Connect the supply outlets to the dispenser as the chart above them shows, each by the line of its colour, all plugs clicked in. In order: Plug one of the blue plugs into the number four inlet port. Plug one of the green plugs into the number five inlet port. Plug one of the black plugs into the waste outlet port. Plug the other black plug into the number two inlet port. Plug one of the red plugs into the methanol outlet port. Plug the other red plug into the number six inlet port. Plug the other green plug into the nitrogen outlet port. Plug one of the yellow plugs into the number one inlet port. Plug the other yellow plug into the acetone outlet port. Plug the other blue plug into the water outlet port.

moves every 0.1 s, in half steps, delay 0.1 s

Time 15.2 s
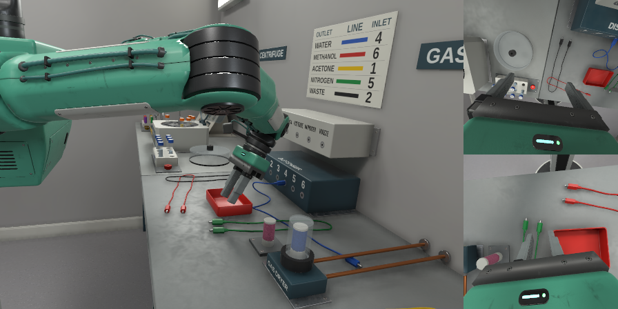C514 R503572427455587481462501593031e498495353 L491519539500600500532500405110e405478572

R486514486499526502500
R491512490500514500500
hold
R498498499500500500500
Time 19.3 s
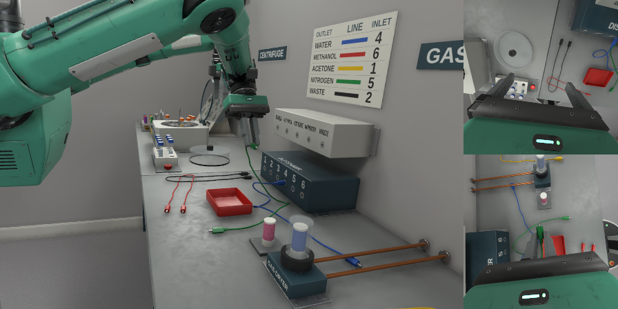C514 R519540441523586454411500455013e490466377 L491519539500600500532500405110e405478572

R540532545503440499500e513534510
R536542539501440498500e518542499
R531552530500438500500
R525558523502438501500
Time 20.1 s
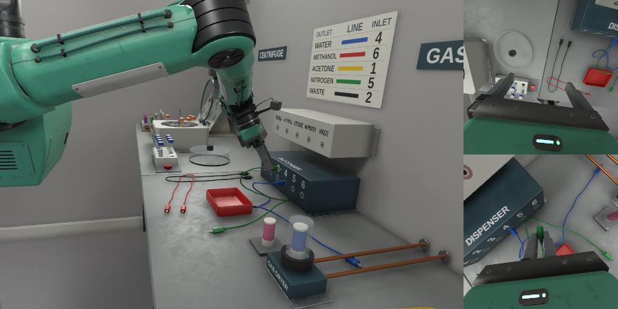C514 R533560456550586491484500401014e495480374 L491519539500600500532500405110e405478572

R513554510500446500500
R516544509502454501500e507530477
R518534508502470501500
R519520506501486498500
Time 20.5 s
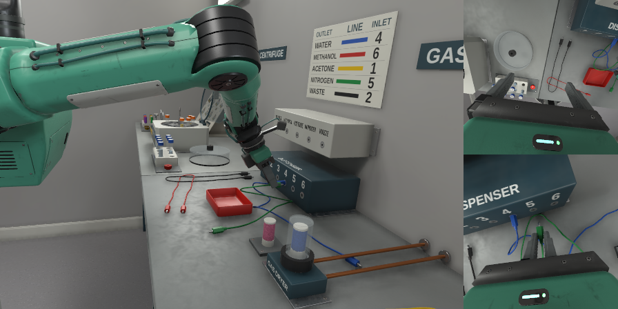C514 R537573459548587512525500403014e498487368 L491519539500600500532500405110e405478572

R511510505
hold
R499496497500500500500
hold
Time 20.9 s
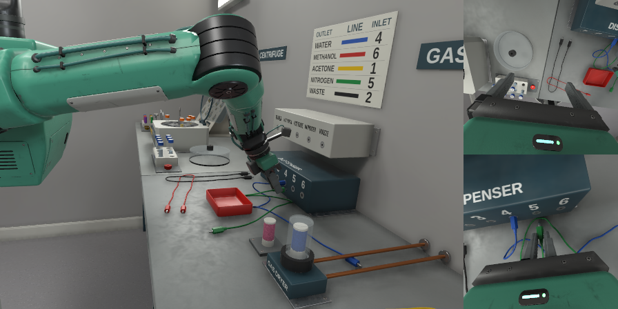C514 R540577460548586516532500405014e498490368 L491519539500600500532500405110e405478572

hold
R511498505
R524498510
R524500510
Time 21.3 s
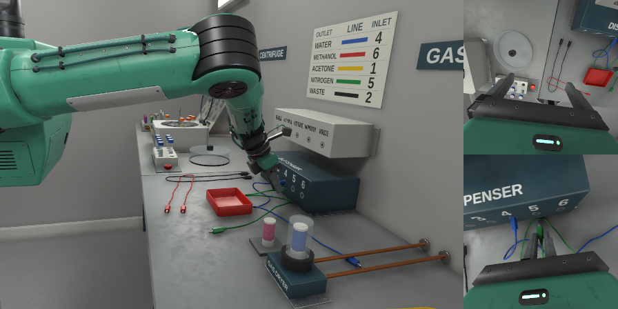C514 R541576461548586515532499405014e498490368 L491519539500600500532500405110e405478572

R519498506
R516498504
R518498503
R524498506
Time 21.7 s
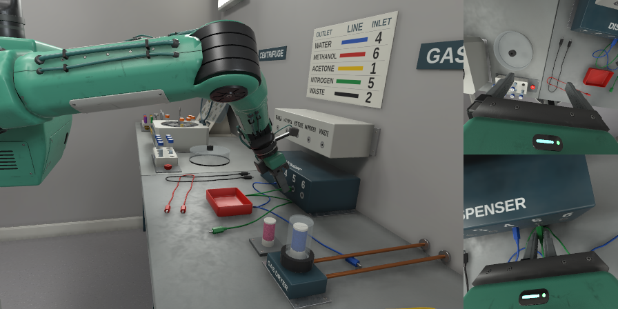C514 R545576463548587515532499405014e498491371 L491519539500600500532500405110e405478572

R527498507
R522498505
R516498502
R509498499
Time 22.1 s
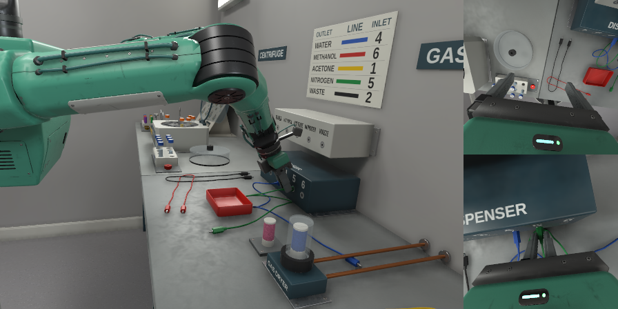C514 R547576463546588514532499405014e498492372 L491518539500600500532500405110e405478572

R501498498
R499498497
hold
hold
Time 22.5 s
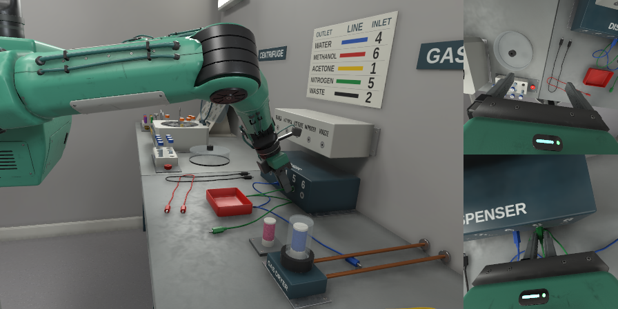C514 R547577463547587515532499405013e499492372 L491519539500600500532500405110e406478572

R499498497501500498518 L464494504501504498500
R496494498 L431490510502508496500
R484472502 L402486515502510496500
R468448508 L388484518502512496500e403516540
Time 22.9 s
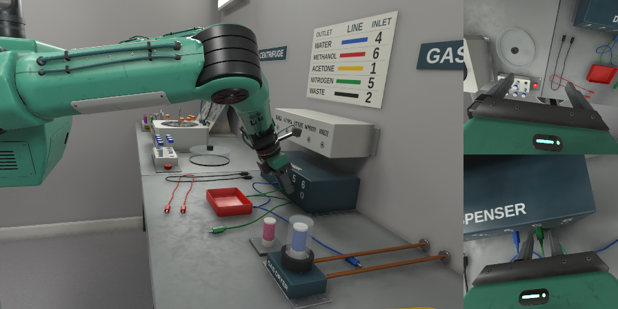C514 R547576463548586515532499405031e499492371 L484518540501600501529501404110e399479575

R455446535 L381484520500514494500e397518535
R448458567500502500500 L381484520500514494500
R449478589e490490587 L383488520502514496500
R455490598 L386488519501514498500
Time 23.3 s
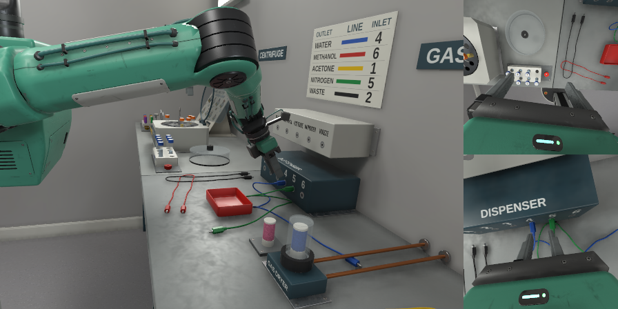C514 R538566471548586515531499405031e497486377 L458515545506600502519500402110e375484584

R456496599 L394486516501512498500
R456498599502502501500 L403486514502512496500
R457502597 L425490508501510498500
R458508595 L450492505500506500500
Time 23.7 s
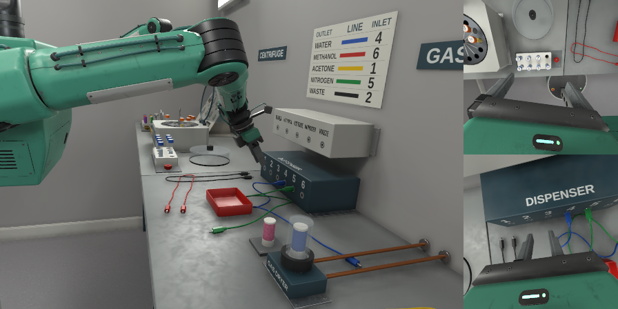C514 R529565494548586515530500405031e493487398 L435513549510600502509501400110e354493586

R466522581500500500500 L477494503500502500500
R472534562 L492496499
R483536534
R494532510
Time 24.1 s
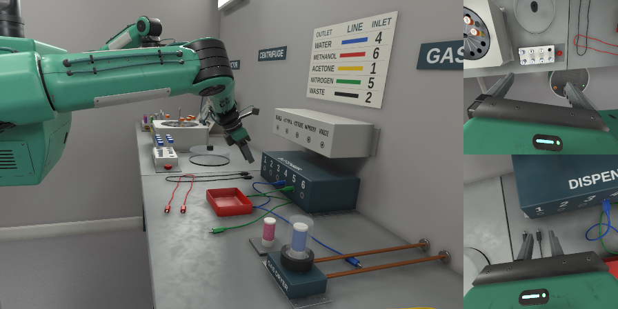C514 R521570513548587514529499404031e487494416 L428512550511599501507501400110e348497586

R499518497
hold
R499498497500502500500
hold
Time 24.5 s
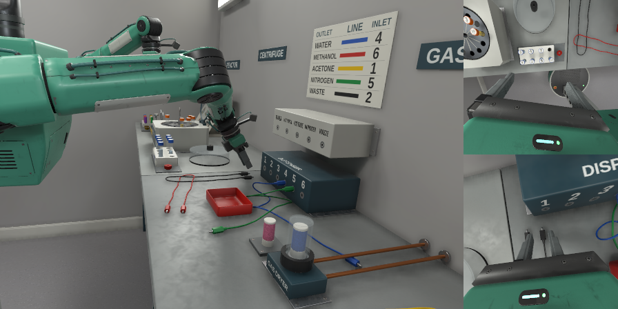C514 R520575514548587515530500405031e486497418 L428512550510599502507501400110e348496586

hold
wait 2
L498498495
L498496495
L498496495
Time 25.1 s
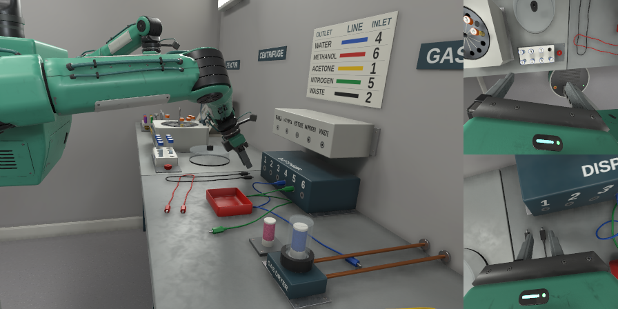C514 R520575514548587514529499404031e486497418 L428512550510599501507501400110e348496586

hold
hold
R496528494
R495554491500502500500
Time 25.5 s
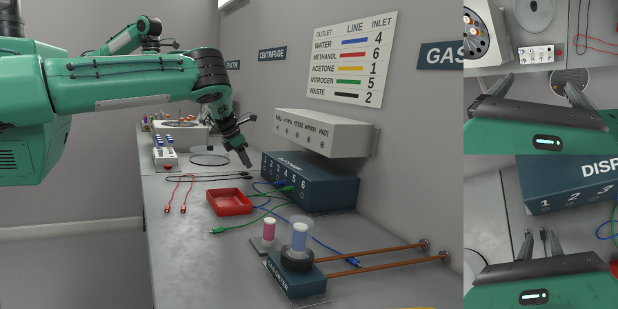C514 R520575514548587514529500404031e486497418 L428512550510599501507501400110e348496586

R496548494
R499526497503502499500
R500514496
R498512495500500500500
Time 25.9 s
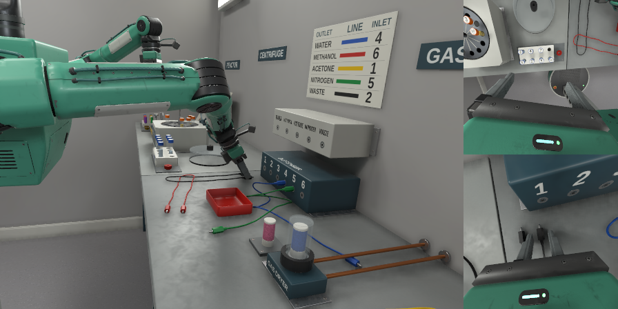C514 R520585514548586514527500404031e486502419 L428512550510599501507501400110e348496586

R499508497
R498502499
hold
hold
R498502499500500500468
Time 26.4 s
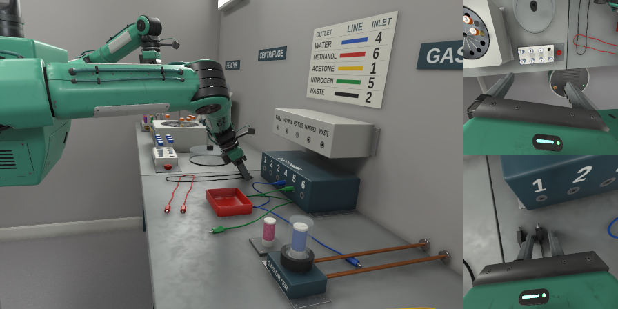C514 R520586513549586514528500404032e486503420 L428512550510599501507501400110e348496586

hold
hold
hold
R500482496
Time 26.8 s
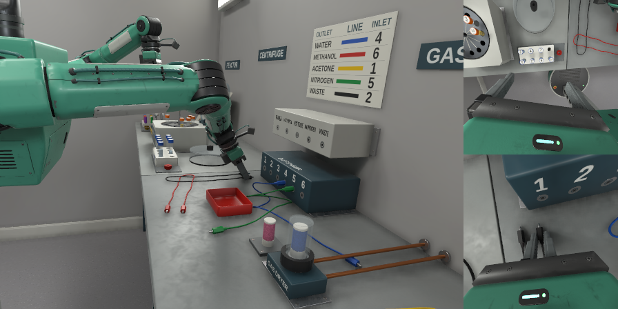C514 R520586514549586514528500404014e486503420 L428512550510599501507501400110e348496586

R498448495
R497416486
R498398469500498500500
R504402443
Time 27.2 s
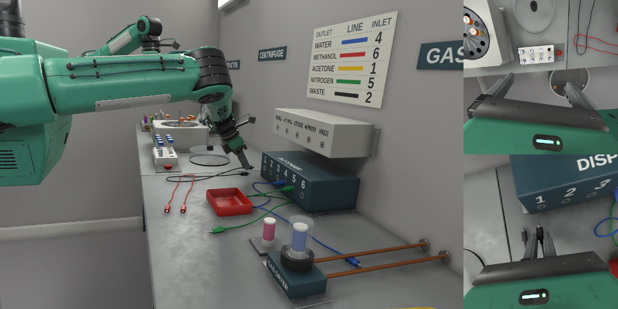C514 R520573512549586514528500404013e487497417 L428512550510599501507501400110e348496586

R517424414e521438418
R526442396500498500500
R529450389
R528454386
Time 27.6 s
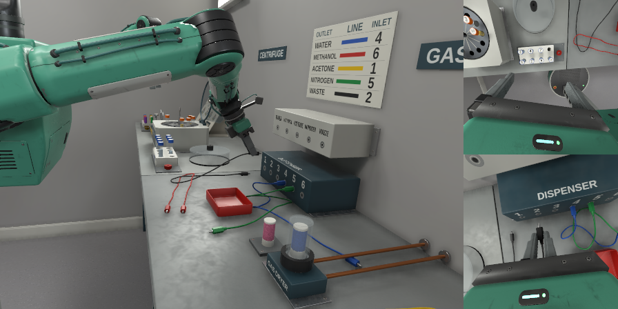C514 R524558493549586515529500404013e492482399 L428512550510599501507501400110e348496586

R528456386499498502500
R530458387
R531458385e495476392
R537458390500500500500
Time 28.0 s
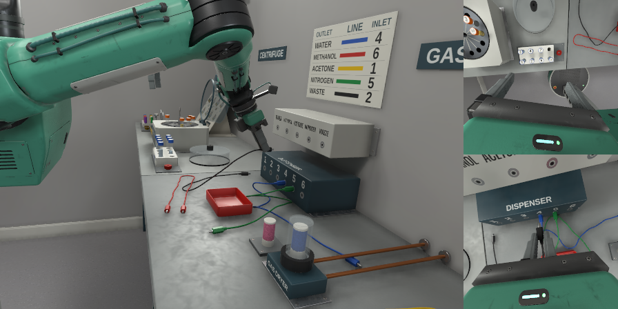C514 R530548468548586515530500405013e494476373 L428512550510599501507501400110e348497586

R551458400500498500500
R567466422
R582478459
R578490489
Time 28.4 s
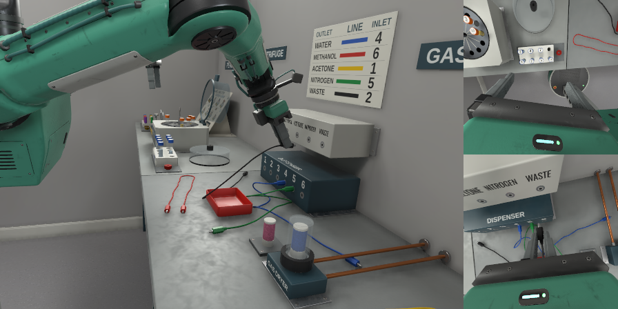C514 R544540449547587516531500405013e492474353 L428512549510599502507501400110e348497586

R556498506499498497500
R531500509
R512498503
hold
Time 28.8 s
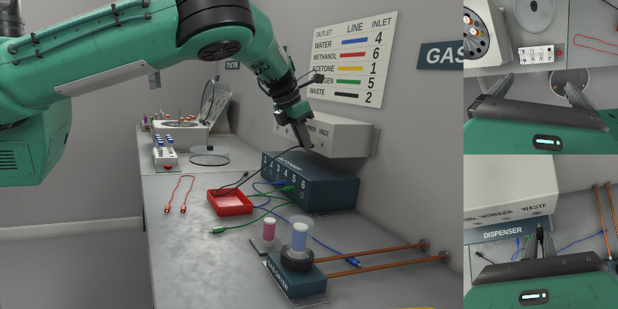C514 R555540450548587515532499405013e494477356 L428512550510599501507501400110e348497586

hold
hold
R512498503e503502514
R523498507e503502523
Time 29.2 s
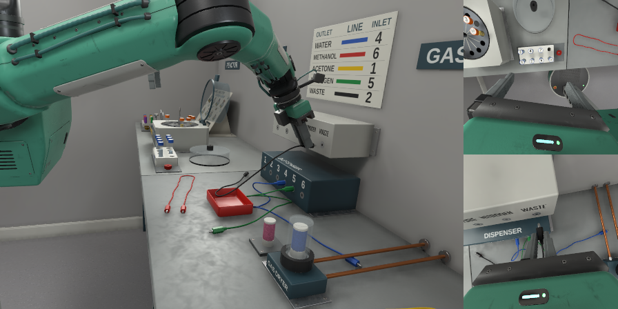C514 R555540450548586516532499405013e494477356 L428512550510599501507501400110e348497586

R523498507
R519498506
R518496503
R518498503
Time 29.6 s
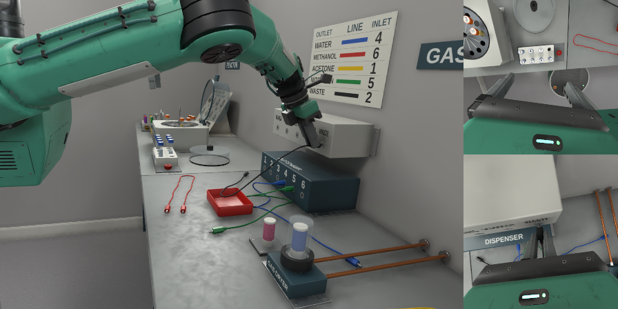C514 R560540452547587515532499405014e494478360 L428512550510599501507501400110e348497586

R524500506
R527500507
R526500505
hold
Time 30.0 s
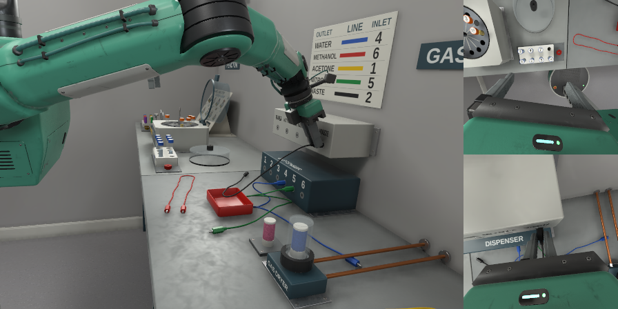C514 R562540453546588514532499405014e495479362 L428512550510599502507501400110e348497586

R509498499
R502498496
R499498497
hold
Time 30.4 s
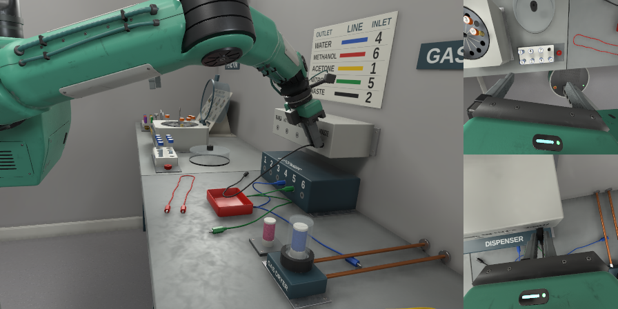C514 R562540453547587515532499405013e495479362 L429512550510599501507501400110e348497586

hold
hold
R501498498503500499518
hold
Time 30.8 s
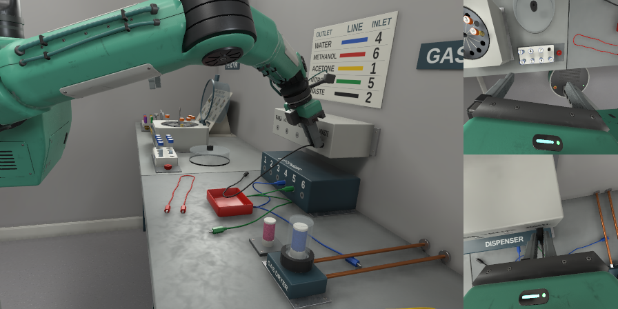C514 R562540453547587515532499405017e495478361 L428512550510599501507501400110e348497586

hold
R497498497
R493494495
R476472490500498500500
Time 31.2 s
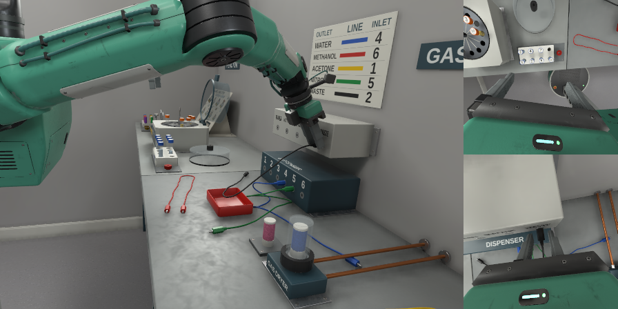C514 R562540453548587516532500405031e495479361 L428512550510599501507501400110e348497586

R452454484500494500500
R420462479500484500500
R398484483500476500500e483480443
R406508522500472500500e494492484
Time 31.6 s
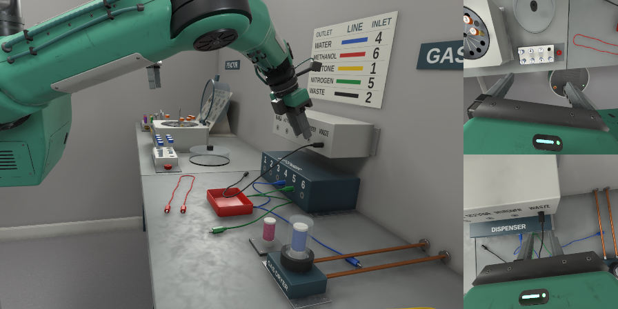C514 R549533450546586520540500408031e492474353 L428512550510599501507501400110e348497586

R423528570500470500500e509506534
R443538600499470502500e519518569
R460536611499470502500e519524584
R469536611500470500500e516528591
